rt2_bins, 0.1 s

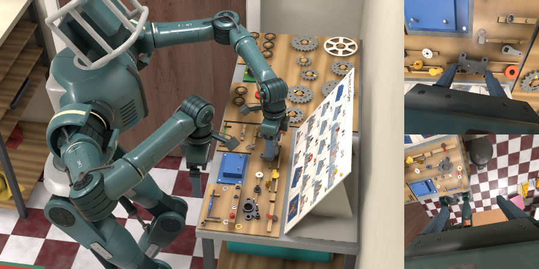R 370 -269 241, -1 1 -100, 0 -100 -1, 110. L 519 66 46, 0 0 -100, 19 98 0, 64. Base. Camera 630 -1411 1428, -16 73 -67, 98 17 -5

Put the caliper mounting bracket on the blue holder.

0 128 128 128 128 128 128 0 128 128 130 128 128 128 128 128 128 128
